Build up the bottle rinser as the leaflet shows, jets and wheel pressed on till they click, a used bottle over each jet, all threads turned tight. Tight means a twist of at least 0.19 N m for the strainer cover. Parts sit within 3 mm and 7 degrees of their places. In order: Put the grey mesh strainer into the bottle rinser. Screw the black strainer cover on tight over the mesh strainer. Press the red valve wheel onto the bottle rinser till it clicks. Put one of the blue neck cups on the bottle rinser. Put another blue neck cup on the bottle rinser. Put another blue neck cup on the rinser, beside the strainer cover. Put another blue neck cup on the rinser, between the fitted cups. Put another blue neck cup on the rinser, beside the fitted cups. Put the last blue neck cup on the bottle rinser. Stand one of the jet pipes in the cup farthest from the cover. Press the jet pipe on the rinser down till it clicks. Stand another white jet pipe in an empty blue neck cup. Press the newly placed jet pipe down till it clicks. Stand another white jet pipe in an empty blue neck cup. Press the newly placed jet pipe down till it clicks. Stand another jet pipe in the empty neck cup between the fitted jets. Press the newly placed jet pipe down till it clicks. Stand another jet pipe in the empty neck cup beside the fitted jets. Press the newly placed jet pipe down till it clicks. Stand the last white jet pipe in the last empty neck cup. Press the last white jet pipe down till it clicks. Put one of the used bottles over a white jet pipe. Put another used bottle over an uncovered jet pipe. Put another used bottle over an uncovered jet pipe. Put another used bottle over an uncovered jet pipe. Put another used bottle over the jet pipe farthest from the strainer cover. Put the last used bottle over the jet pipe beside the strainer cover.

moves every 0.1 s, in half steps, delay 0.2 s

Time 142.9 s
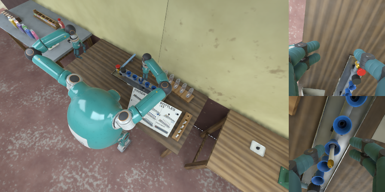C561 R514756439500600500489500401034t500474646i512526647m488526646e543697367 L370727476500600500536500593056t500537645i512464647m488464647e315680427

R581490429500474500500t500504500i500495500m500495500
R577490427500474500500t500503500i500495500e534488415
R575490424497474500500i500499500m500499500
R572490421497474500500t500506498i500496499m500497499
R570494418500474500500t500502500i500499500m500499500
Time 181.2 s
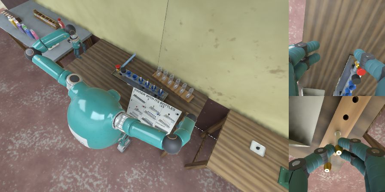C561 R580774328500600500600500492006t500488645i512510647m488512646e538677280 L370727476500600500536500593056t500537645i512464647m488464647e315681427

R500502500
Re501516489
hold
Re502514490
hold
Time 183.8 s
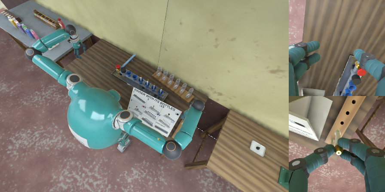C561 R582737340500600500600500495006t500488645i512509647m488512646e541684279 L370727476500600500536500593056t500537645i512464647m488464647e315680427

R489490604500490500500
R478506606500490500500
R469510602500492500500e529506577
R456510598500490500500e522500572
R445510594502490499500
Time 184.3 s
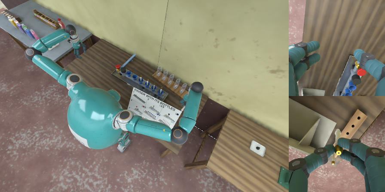C561 R579732366500600500600500503006t500488645i512509647m488512646e552687300 L370727476500600500536500593056t500537645i512464647m488464647e315680427

R436516586500490500500
R429508581503492500500
R423510573501492502500
R416510568500490500500
R412510563500490500500e499496560
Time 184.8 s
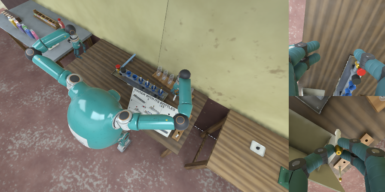C561 R562735389500600500599500511006t500488645i512509647m488512646e555688317 L370727476500600500536500593056t500537645i512464647m488464647e315680427

R410510560501490502500
R409510559501492502500
R408512554500492500500
R408512554500490500500
R408510554501490502500
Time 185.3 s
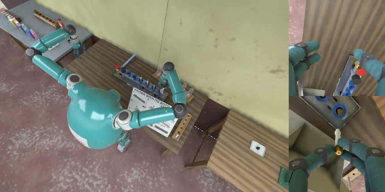C561 R539737406500600500598500520006t500488645i512509647m488512646e554688335 L370727476500600500536500593056t500537645i512464647m488464647e315680427

R406510556501490502500e476498576
R408510554500490500500e471496578
R410510557500492500500e464498583
R411512562500492500500
R415512566501490502500
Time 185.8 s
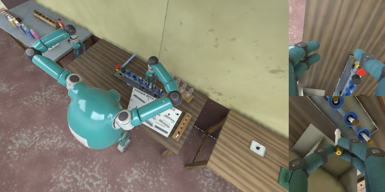C561 R514740420500600500596500529006t500488645i512509647m488512646e547688357 L370727476500600500536500593056t500537645i512464647m488464647e315681427

R419510568501490502500
R424510575502490499500
R431510579502490499500
R440512585501492502500
R452512583501492502500
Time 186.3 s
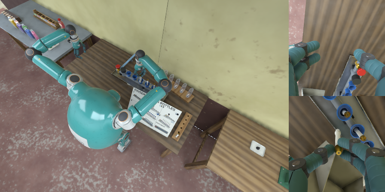C561 R492743439500600500593500537006t500488645i512509647m488512646e531690379 L370727476500600500536500593056t500537645i512464647m488464647e315681427

R465512567502494499500
R479512548502496499500
R492512525
R498512507
hold
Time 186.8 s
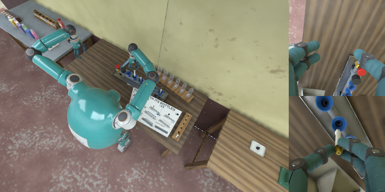C561 R482746457500600499591500542006t500488645i512509647m488512646e516693391 L370727476500600500536500593056t500537645i512464647m488464647e315681427

hold
R500500500
hold
R501504502
R501518507499500498500
R499532511496500498500
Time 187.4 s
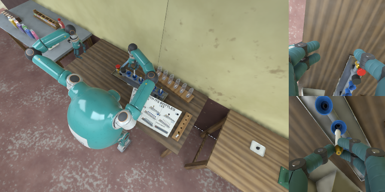C561 R482748457500600500591500542006t500488645i512509647m488512646e517694391 L370727476500600500536500593056t500537645i512464647m488464647e315681427

R499538508
R501536504
R500528500
R500520500
R500518500
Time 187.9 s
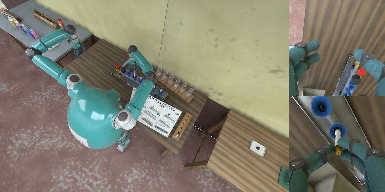C561 R482756459501600498591500542006t500488645i512509647m488512646e515699393 L370727476500600500536500593056t500537645i512464647m488464647e315681427

R500522500
R500522500
R500518500
R500510500
hold
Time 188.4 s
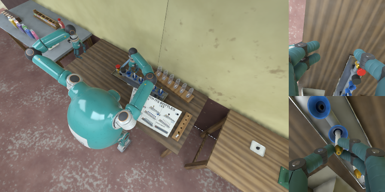C561 R482762459501600498591500542006t500488645i512509647m488512646e515701393 L370727476500600500536500593056t500537645i512464647m488464647e315681427

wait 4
R500502500
hold
hold
R500504500t500501500i500499500m500499500
Rt500499500i500500501m500500501
R500506500t500498500i500502500m500502500
R502506499t500497500i500503500m500503500
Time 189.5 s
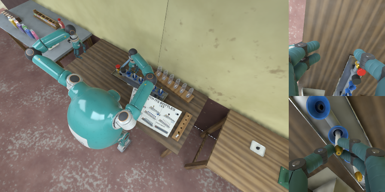C561 R481762459501600498591500542006t500488645i512509646m488512646e515702393 L370727476500600500536500593056t500537645i512464647m488464647e315681427

R502508499503498500500t500496500i500505500m500504500
R500508500504500502500t500492500i500510500m500508500
R500512500t500485500i500517500m500516500
R501514502t500478500i500523500m500522500
R501516502t500482500i500519500
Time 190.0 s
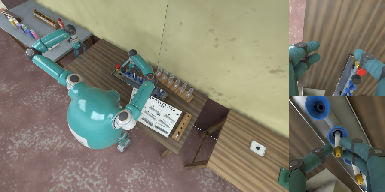C561 R482764459500600500591500542019t500481645i512516647m488518647e516703392 L370727476500600500536500593056t500537645i512464647m488464647e315681427

R500518500
R502518499i500506500
R502518499
R500518500
R500520500
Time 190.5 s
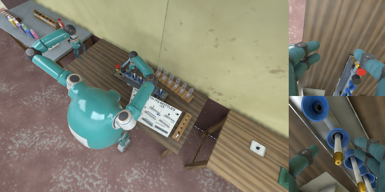C561 R482769459500600500591500542060t500461645i512538647m488538647e517706393 L370727476500600500536500593056t500537645i512464647m488464647e315681427

R501520502
R501520502
R500522500
R502524499
R502532499
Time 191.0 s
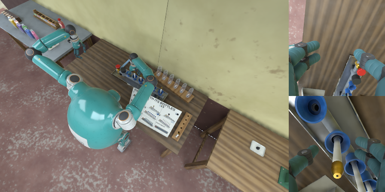C561 R482774459500600500591500542060t500461645i512538647m488538647e516709393 L370727476500600500536500593056t500537645i512464647m488464647e315681427

R500538500
R499540498
R500538497
R502536496
R501540494
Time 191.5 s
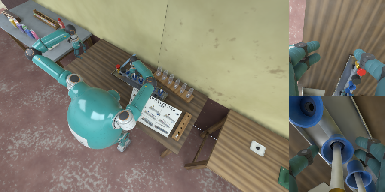C561 R482783458500600500591500542060t500461645i512538647m488538647e516713393 L370727476500600500536500593056t500537645i512464647m488464647e315681427

R502540493
R503536495497498500500
R503526495
R502510496
R502486499
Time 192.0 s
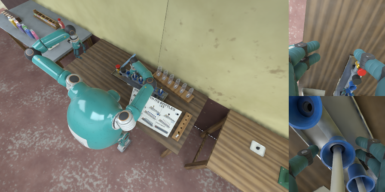C561 R482784459499600501590500543060t500461645i512538647m488538647e516714393 L369727476500600500536500593056t500537645i512464647m488464647e315681427

R501464502
R500452503
R498458501
R500480500
hold
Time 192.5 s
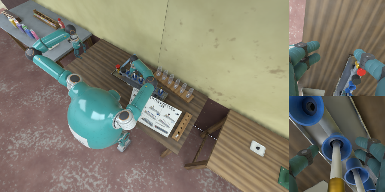C561 R482777459500600500590500543060t500461645i512538647m488538647e517709393 L370727476500600500536500593056t500537645i512464647m488464647e315681426

hold
R500500500
R500496500
R500480500
R500458500
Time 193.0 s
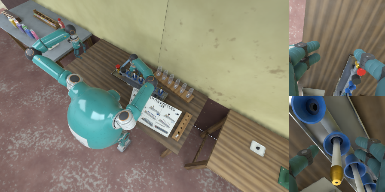C561 R482775459500600500590500543060t500461645i512538647m488538647e517709393 L370727476500600500536500593056t500537645i512464647m488464647e315681426

R502430496500502500500
R506410488t500504500i500496500m500496500e511442488
R517412461500506500500t500512500i500488500m500488500e534442469
R530428432500510500500t500512500i500488500m500488500e561452451
R540446413498512501500t500512500i500488500m500488500
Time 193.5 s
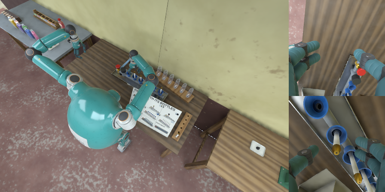C561 R483759457500600501591500542057t500463645i512537647m488536647e520697389 L370727476500600500536500593056t500537645i512464647m488464647e315680427

R545460407498512501500t500502500i500498500m500499500
R547462405498512501500t500504499i500496499m500496499
R547464405498512501500t500503500i500496500m500496500
R548464404497512500500t500505500i500494500m500495500
R550464406497512500500i500495500m500496500
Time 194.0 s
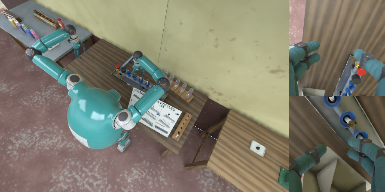C561 R494745433500600501595500532033t500475645i512525647m488525646e540689369 L370727476500600500536500593056t500537645i512464647m488464647e315681426

R551464404498514501500i500498500m500498500
R552464406498514501500t500505499i500496499m500496499e538476397
R554464407498512501500t500501500i500498500m500499500
R553464410498512501500t500504499i500496499m500497499
R555470409497512500500t500499500i500501500m500500501
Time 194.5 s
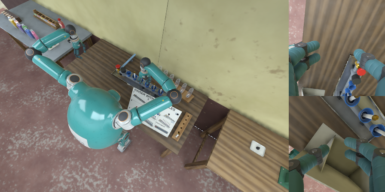C561 R508735407500600501598500520022t500480645i512519646m488519646e551683343 L370727476500600500536500593056t500537645i512464647m488464647e315680426

R559476408497514500500i500501500
R561486407498514501500t500498501
R562494406500514500500
R564498407499512498500
R565500409499512498500
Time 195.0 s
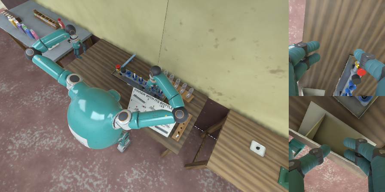C561 R524729383499600501600501508022t500480645i512518646m488519647e553683311 L370727476500600500536500593056t500537645i512464647m488464647e315680427

R566500410497514500500
R566502410498514501500
R569504411500514500500
R569510411499512498500
R568524416499512498500e450504429
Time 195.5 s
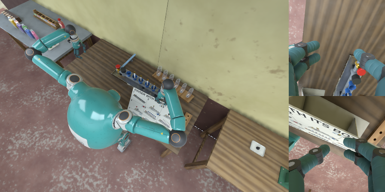C561 R541729358499600501600501495022t500480646i512519646m488519647e542683281 L370727476500600500536500593056t500537645i512464647m488464647e315680427

R567540420499512498500e455506441
R562556427500512500500e458504452
R559566429499512498500
R555574435499510498500
R555576440499510498500
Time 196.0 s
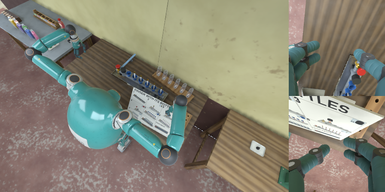C561 R559739337499600501599501484022t500480646i512519646m488519647e530683266 L370727476500600500536500593056t500537645i512464647m488464647e315680427

R551576443499508498500
R548574445500508500500
R540560457500506500500
R527542473500504497500
R514522486
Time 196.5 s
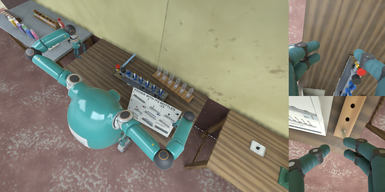C561 R572759321499600500597501476022t500480646i512519646m488519647e528683265 L370727476500600500536500593056t500537645i512464647m488464647e315680427

R503506495500502500500e500506497
hold
hold
R496512501499500498500
R491524502
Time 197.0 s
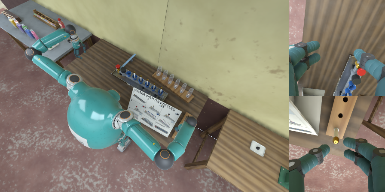C561 R575763318500600500597501474022t500480646i512519646m488519647e528683264 L370727476500600500536500593056t500537645i512464647m488464647e315680427

R493534501
R494538499t500504500i500497500m500495499
R497538500t500505500i500496500m500494499
R498530501t500505500i500496500m500494500
R500516500t500505500i500496500m500495500
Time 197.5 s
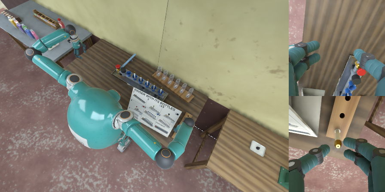C561 R574771318500600500597500474019t500481646i512517646m488517647e530683266 L370727476500600500536500593056t500537645i512464647m488464647e315680427

Rt500505500i500496500m500495500
R500500500t500504500i500496500
Ri500499500m500499500
Rt500502499m500498499
Rt500503499i500499500m500497499
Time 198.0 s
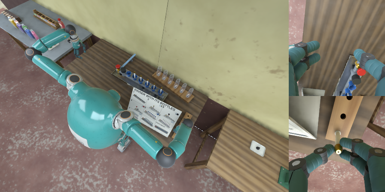C561 R574774318500600500597500474007t500488646i512512646m488511647e530684266 L370727476500600500536500593056t500537645i512464647m488464647e315680427

Rm500496499
hold
R500498500
R500482500
R503460503
R510436515
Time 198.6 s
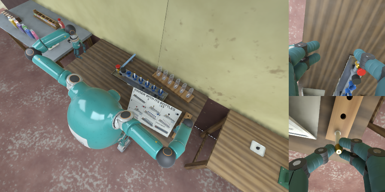C561 R574773318500600500597500474006t500488646i512511647m488511647e530683266 L370727476500600500536500593056t500537645i512464647m488464647e315680427

R520422530
R532420549
R541424560
R544426564
R544426564
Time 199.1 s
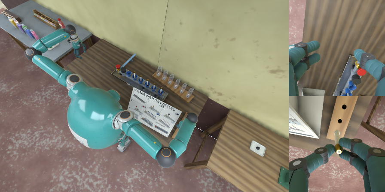C561 R579755326500600500597500474006t500488646i512511647m488511647e534683270 L370727476500600500536500593056t500537645i512464647m488464647e315680427

R543428563
R539434558
R531448547
R521464532
R511482517
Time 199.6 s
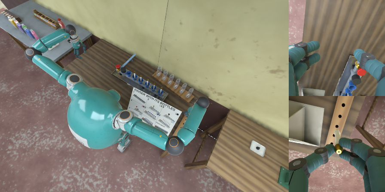C561 R590736342500600500597500474006t500488646i512511647m488511647e545685285 L370727476500600500536500593056t500537645i512464647m488464647e315680427

R504494505
hold
hold
B500500501
B500500507
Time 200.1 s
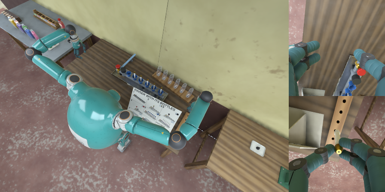C561 R592733345500600500597500474006t500488646i512511647m488511647e546686287 L370727476500600500536500593056t500537645i512464647m488464647e315680427

B500500519
B499500533
B499499546
B499499557
B498499566
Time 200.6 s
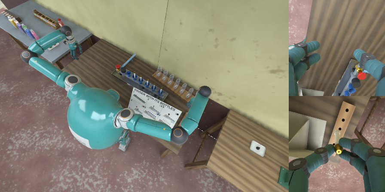C561 R591733360500600500599500483006t500488646i512511647m488511647e551686298 L358727471500600500527500596056t500537645i512464647m488464647e308680416

B498500571
B498500575
B498499575
B498499573
B499499568
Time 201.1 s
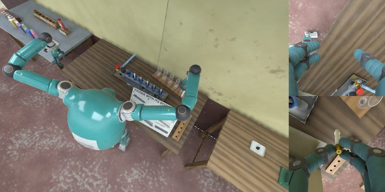C561 R581733403500600500600500510006t500488646i512511647m488511647e559686333 L328727448500600500501500600056t500537645i512464647m488464647e294680382

B499499561
B499500551
B499500539
B499500526
B500500512
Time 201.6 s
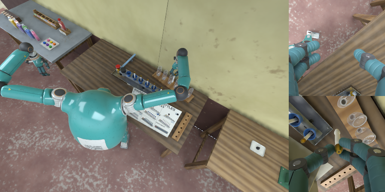C561 R566733435500600500595500530006t500488646i512511647m488511647e559686361 L308727425500600500480500598056t500537645i512464647m488464647e289680354

hold
hold
hold
hold
R480502506500498500500
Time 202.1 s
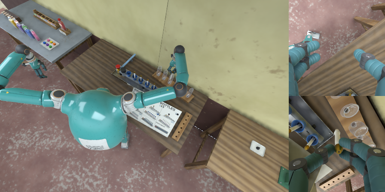C561 R564733438500600500595500532006t500488646i512511647m488511647e559686364 L307727423500600500478500598056t500537645i512464647m488464647e289680351

R457506516500496500500
R432510528500494500500
R415512538500492500500
R404514545500490500500
R400514549500488502500
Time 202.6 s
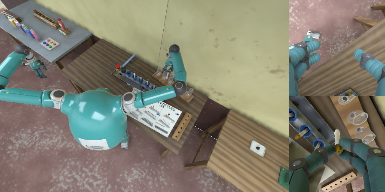C561 R551735443500600500593500536006t500488646i512511647m488511647e558686369 L307727423500600500478500598056t500537645i512464647m488464647e289680351

R400514551500490502500
R403514553500490500500
R403514553500490500500e469502575
R400514551500490502500e465502574
R400512545500490502500
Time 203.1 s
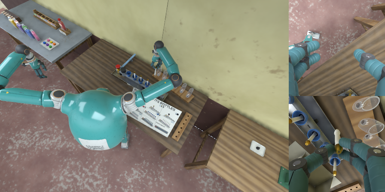C561 R525738457500600500589500545006t500488646i512511647m488511647e553689388 L307727423500600500478500598056t500537645i512464647m488464647e289680351

R400516543500490500500
R397512540502490500500
R394516532502488500500
R392514522502488500500
R391514516500490502500
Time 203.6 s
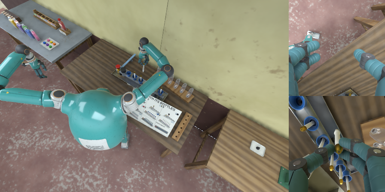C561 R497742468500600500584500554006t500488646i512511647m488511647e541691407 L307727423500600500478500598056t500537645i512464647m488464647e289681351

R394514506500490502500e446502547
R399514497500490500500
R421514491500492500500
R445516493
R474514496
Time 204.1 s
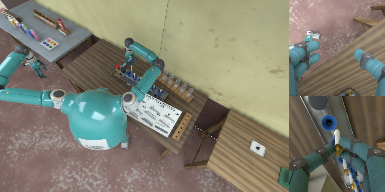C561 R471746469500600500579500561006t500488646i512511647m488511647e526693420 L307727423500600500478500598056t500537645i512464647m488464647e289680351

R492510499
R502506500
hold
hold
R500500500500498500500
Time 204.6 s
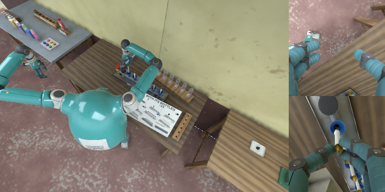C561 R467748468500600500579500561006t500488646i512511647m488511647e525694421 L307727423500600500478500598056t500537645i512464647m488464647e289680351

hold
hold
R496518500502500498500
R492534503504500496500
R494538503502500496500
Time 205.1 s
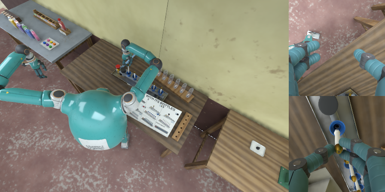C561 R467749468500600501578499562006t500488646i512511647m488511647e525694421 L307727423500600500478500598056t500537645i512464647m488464647e289680351

R498530502
R500522502
R500518500
R500520500
R500522500
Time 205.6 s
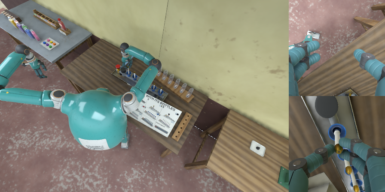C561 R466757469502600501578497562006t500488646i512511647m488511647e524698422 L307727423500600500478500598056t500537645i512464647m488464647e289680351

R500520500
R500516500
R500510500
hold
hold
